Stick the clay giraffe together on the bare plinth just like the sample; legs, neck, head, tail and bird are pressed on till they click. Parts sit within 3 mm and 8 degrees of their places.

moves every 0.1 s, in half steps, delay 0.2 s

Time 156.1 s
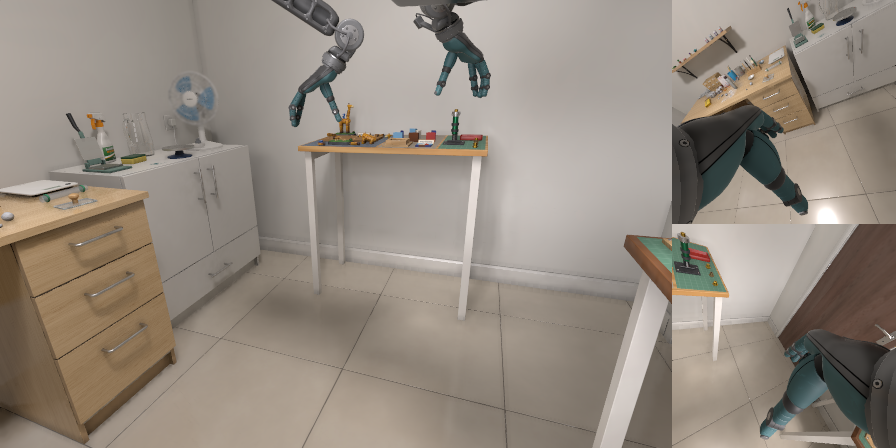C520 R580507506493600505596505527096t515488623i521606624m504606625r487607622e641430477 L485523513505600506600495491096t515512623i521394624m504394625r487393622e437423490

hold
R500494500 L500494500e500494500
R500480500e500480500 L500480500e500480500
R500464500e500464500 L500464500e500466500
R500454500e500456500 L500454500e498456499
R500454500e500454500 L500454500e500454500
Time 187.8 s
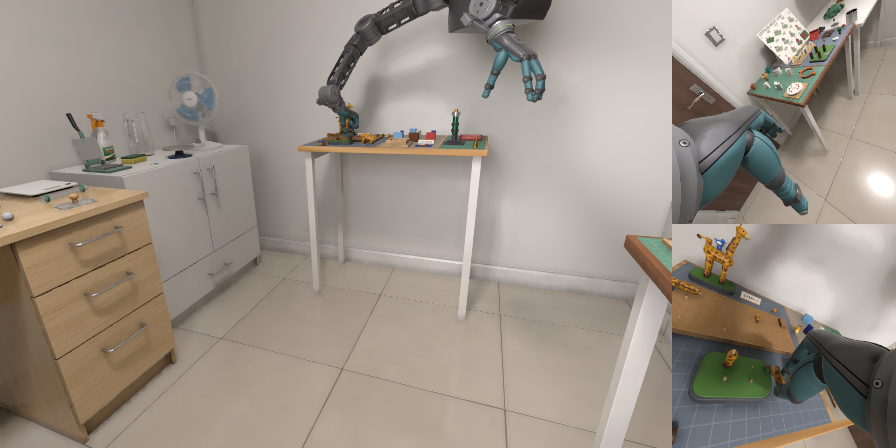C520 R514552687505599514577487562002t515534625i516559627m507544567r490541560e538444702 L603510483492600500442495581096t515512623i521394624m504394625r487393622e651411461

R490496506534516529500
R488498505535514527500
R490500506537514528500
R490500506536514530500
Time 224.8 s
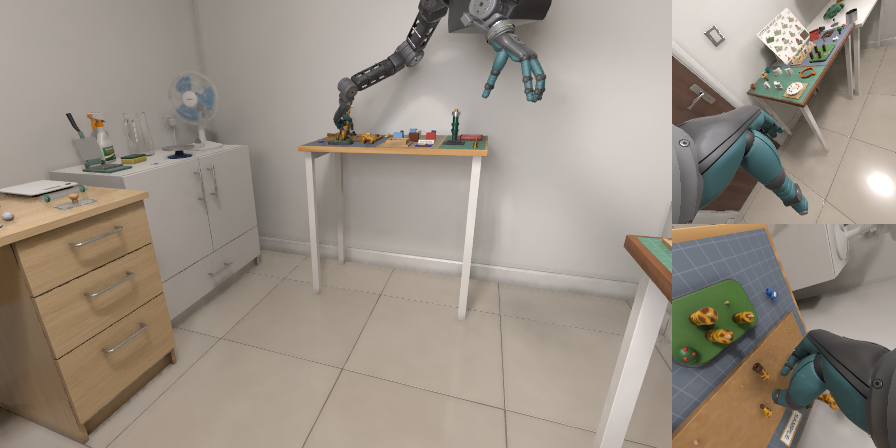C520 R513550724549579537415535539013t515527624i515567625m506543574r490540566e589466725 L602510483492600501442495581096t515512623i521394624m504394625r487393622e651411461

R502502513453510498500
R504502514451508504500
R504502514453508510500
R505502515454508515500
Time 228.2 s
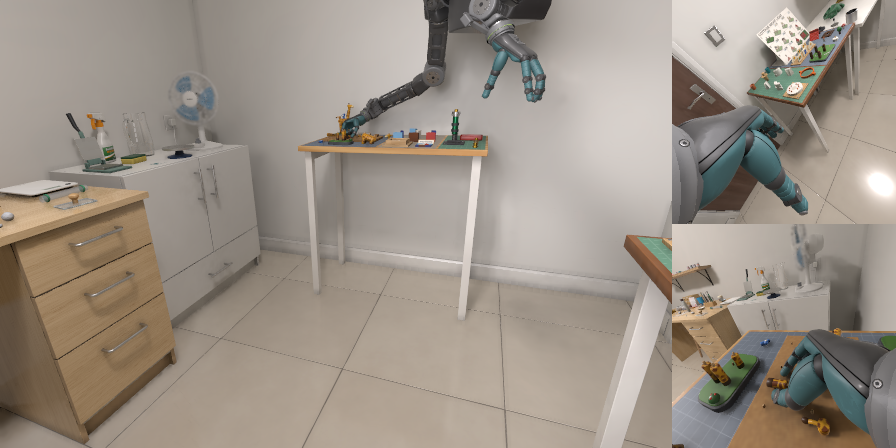C520 R512558723479571433405500530012t516527624i515566625m506543574r490540565e612488701 L602511484492600501442495581096t515512623i521394624m504394625r487393622e651410461

Rm500500497r500500497
Rt499503500i500499500m500500497
Rt499500501i500501501m500500497r500500497
Rt498498501i499502501m500500497r500501498
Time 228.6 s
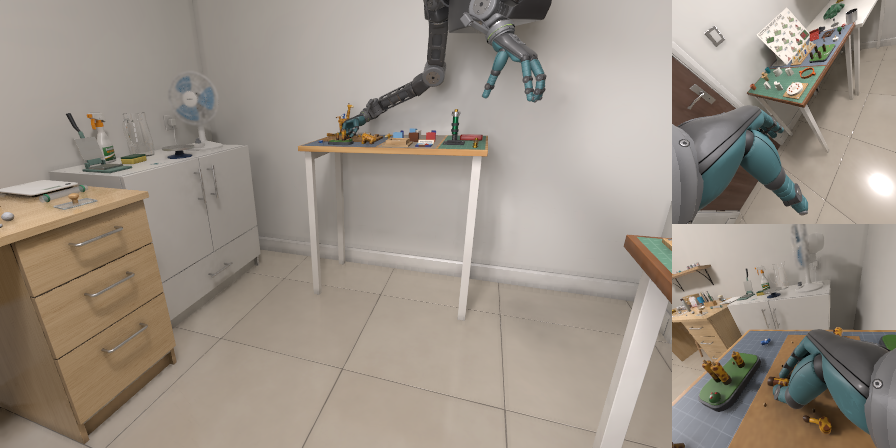C520 R512558722479571433405500530004t517533623i516560623m506544570r490540562e612488701 L603510483492600500442495581096t515512623i521394624m504394625r487393622e651411461

Rt499499501i500501501m500501499
Rt499501500i500499500r500502500
Rt499503500i500497500
Rt499504499i500495499m500500499r500501499
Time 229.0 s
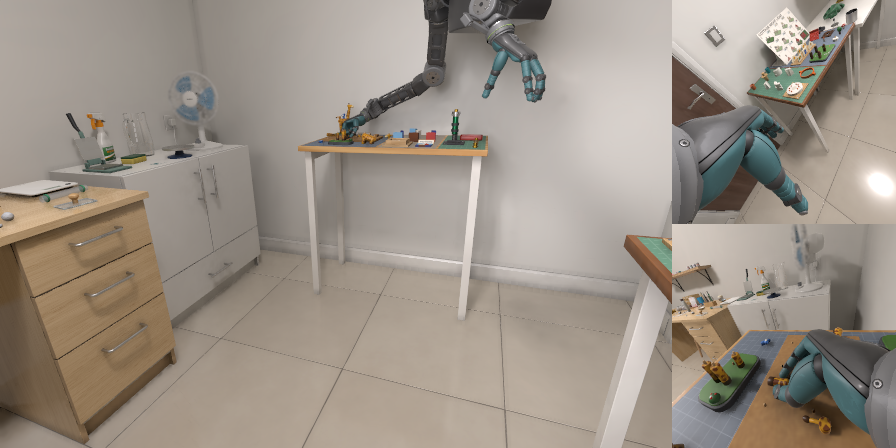C520 R512558723479571433405500530004t517533623i516561624m506544566r490541559e612488701 L602510483492600500442495581096t515512623i521394624m504394625r487393622e651411461

Rt499505499i500494499m500500498
Rm500500497r500501498
Rt499506499m500501498
Ri501494498r500501498
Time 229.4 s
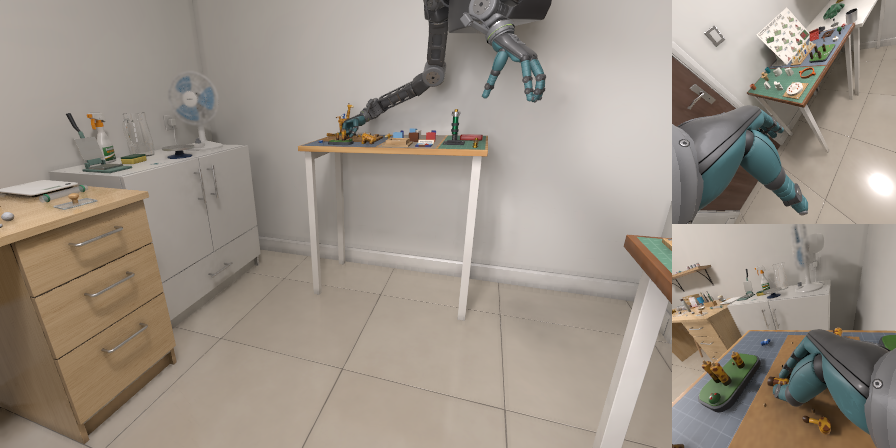C520 R512558723479571433405500530003t517534624i516559624m506544566r490542558e612488701 L602511483492600501442495581096t515512623i521394624m504394625r487393622e651411461

Rt499507498m500500499
Rm500500499
hold
hold
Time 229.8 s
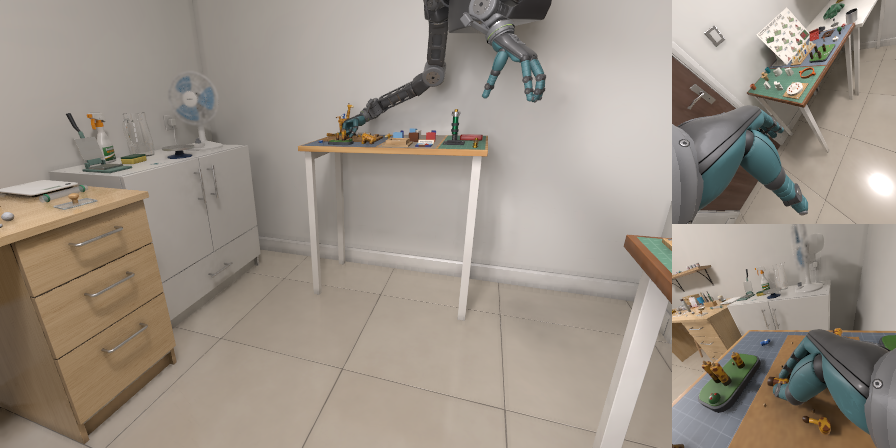C520 R512558723479571433405500530002t517535624i516559624m506545563r490543556e612488701 L602511483492600501442495581096t515512623i521394624m504394625r487393622e651411461

R499480497503502499500
R497458494507502495500
R491452483521504487500t500504499i500496499m500500501r500500501
R483458474534508480500i501495499r500499501
R480464466540510479500t501505499i501494499
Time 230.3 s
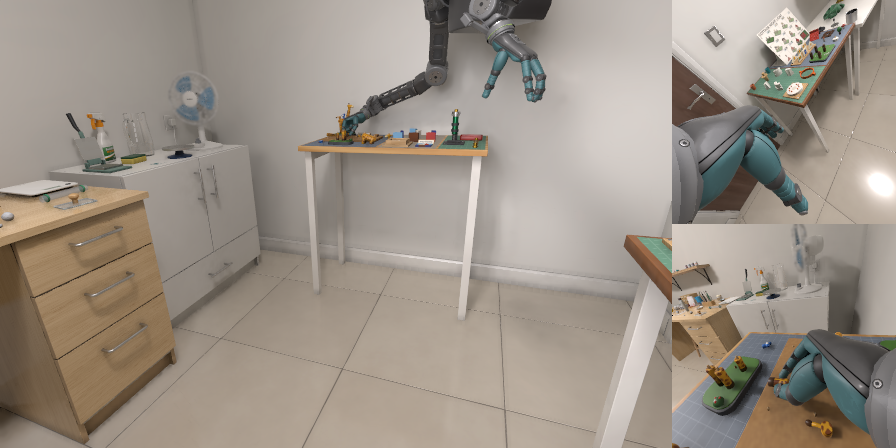C520 R512554722479573435405500531002t515535624i516559624m506545563r490543556e616487702 L603510483492600500442495581096t515512623i521394624m504394625r487393622e651411461

R480470463540508479500t501506498i501493498
R477474464540508479500
R477478464541510477500t501508498i501493498m500500499r500501499
R479480465543510476500
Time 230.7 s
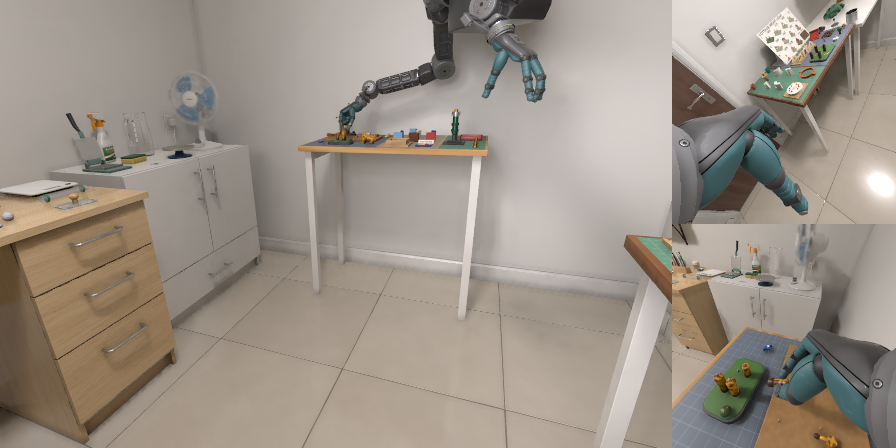C520 R509547716488591459407505537002t516535624i516559625m507545563r490542557e624480709 L603511483492600501442495581096t515512623i521394624m504394625r487393622e651411461

R478484467544510475500
R476486466544510475500
R476488466544510475500
R476492466544508475500
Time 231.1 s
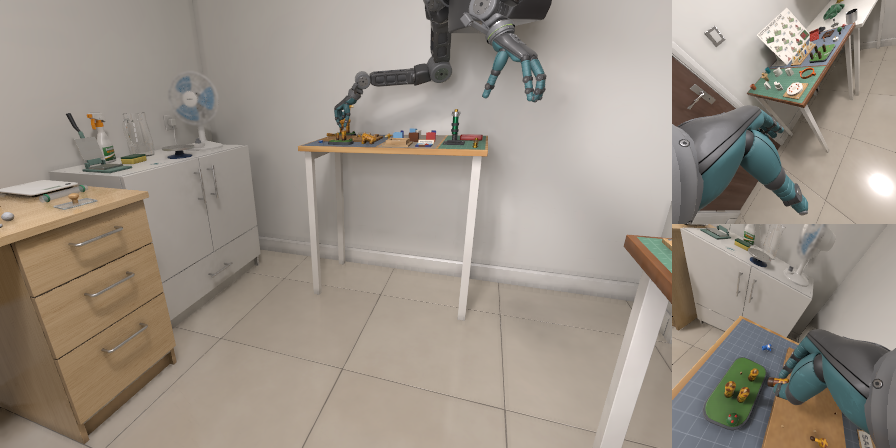C520 R505543709503599490411507546001t516536624i516559625m507545563r490543556e617485705 L603510483492600500442495581096t515512623i521394624m504394625r487393622e651410461

R478496467544508475500
R479498465543510476500
R479502465543510476500
R477516464543508474500
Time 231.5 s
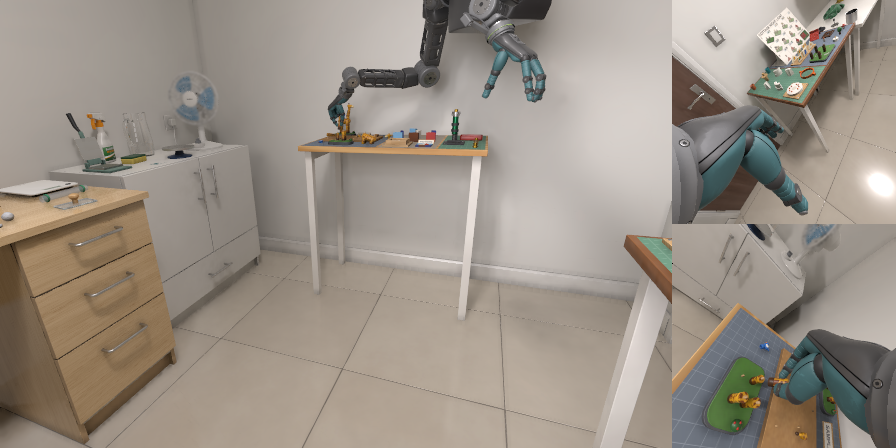C520 R501541703521595522416506554001t516536624i516559625m507545563r490543556e601489701 L602510483492600500442495581096t515512623i521394624m504394625r487393622e651410461

R479532465542508475500
R484544472533506482500
R491548483520504489500t501506499
R497536494508502493500t501505499i501494498m500500501
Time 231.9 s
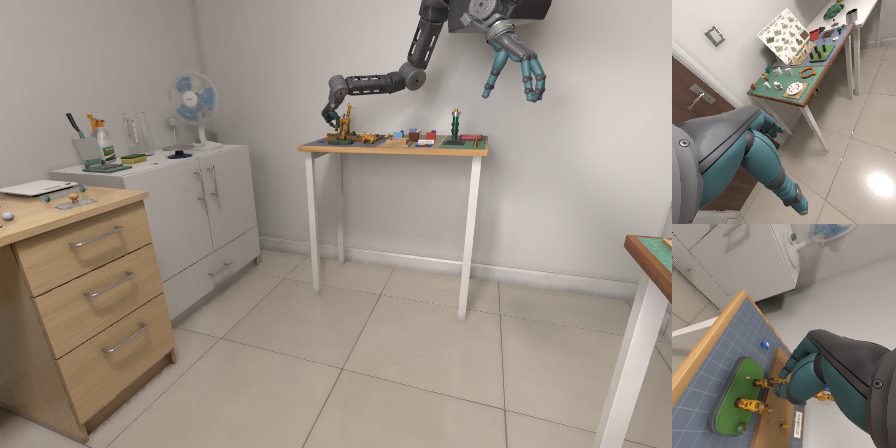C520 R497543696538579549421501561001t516536624i516559625m507545563r490543556e583492690 L602510483492600500442495581096t515512623i521394624m504394625r487393622e651410461

R499518497504500498500t501504499i500495499r500499501
Rt501503499i500497499m500499502r500499502
R500502500m500499503r500499503
Rm500499503r500499503
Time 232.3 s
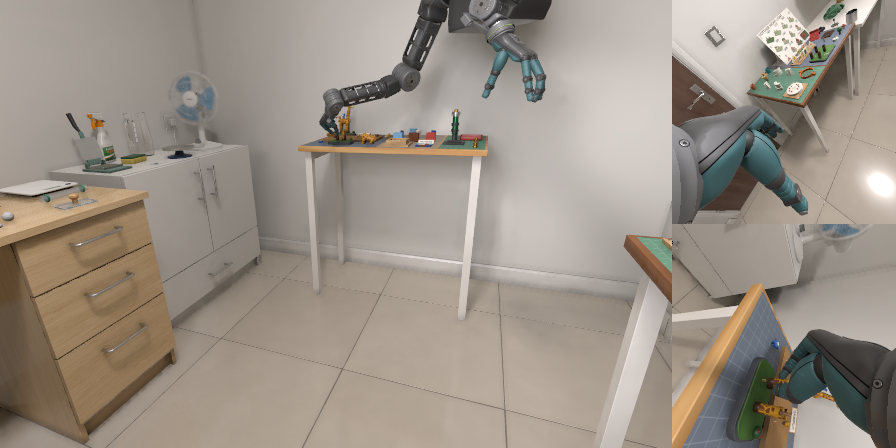C520 R496550694544571556422499563002t516535624i516559625m507545563r490543556e577493684 L602510483492600500442495581096t515512623i521394624m504394625r487393622e651410461

Rt500503499m500500503
hold
hold
R498502503498500499500
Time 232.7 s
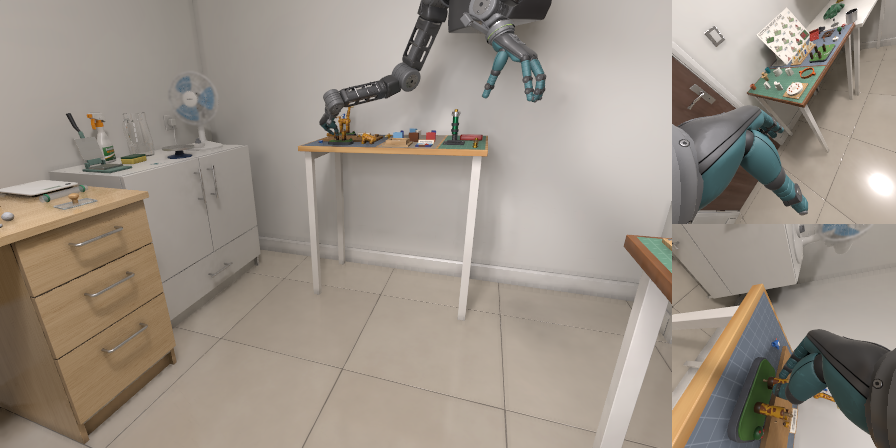C520 R496550694544571556422498563002t517535624i516559625m507544567r490542559e577493684 L603510483492600500442495581096t515512623i521394624m504394625r487393622e651411461

R499506506
R500508504
R502508501
R500508500
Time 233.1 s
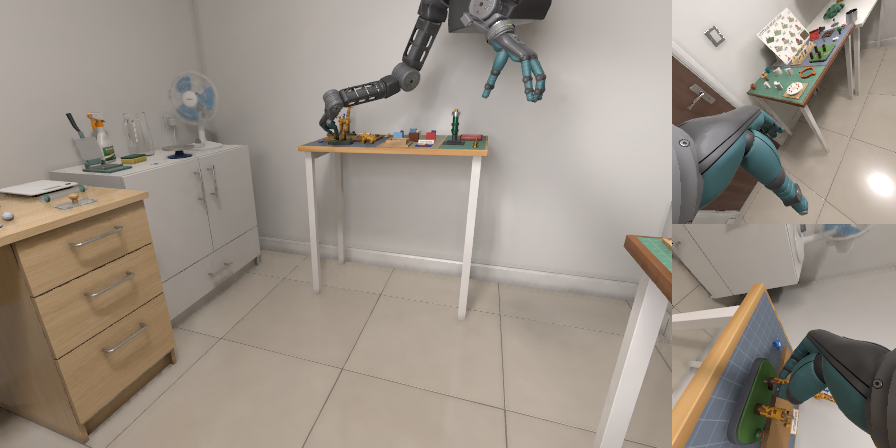C520 R495551695544571555422499563002t517535624i516559625m507544567r490542560e577493684 L602510483492600500442495581096t515512623i521394624m504394625r487393622e651411461

R498508499
hold
hold
hold
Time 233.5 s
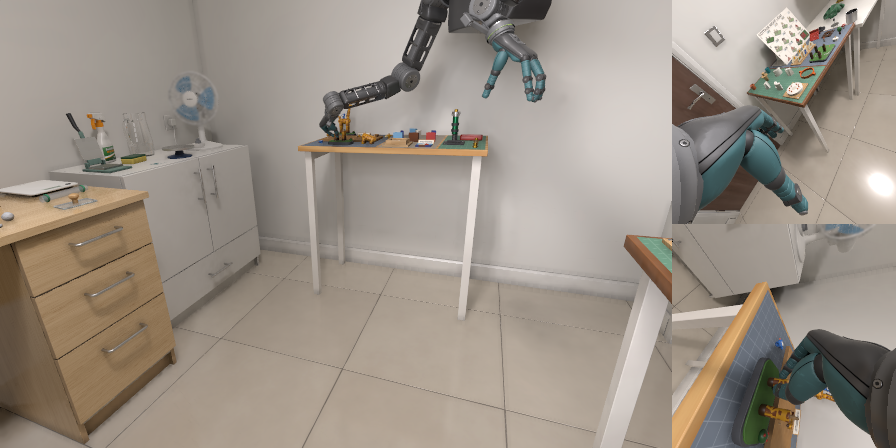C520 R495553695544571555422499563002t517535624i516559625m507544567r490542560e576493683 L602510483492600500442495581096t515512623i521394624m504394625r487393622e651411461

R499502502
R500504500
hold
hold
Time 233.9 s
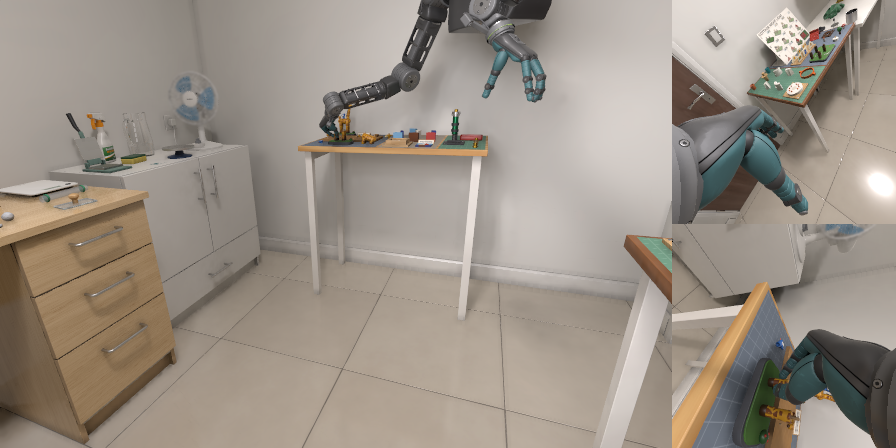C520 R495553695544571555422499563002t516535624i516559625m507544567r490542560e576493683 L603510483492600500442495581096t515512623i521394624m504394625r487393622e651411461

hold
Rt500502500i500498500
Rt500499500i500500501
Rt500498500i500502500
Rt500497500i500504500
